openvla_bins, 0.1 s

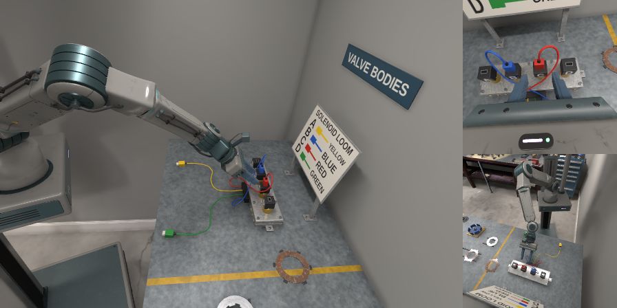R 73 73 852, 66 55 51, 11 61 -79, 44. Base. Camera 684, 8 -80 -59

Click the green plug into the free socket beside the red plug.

121 127 123 129 121 137 102 128 128 128
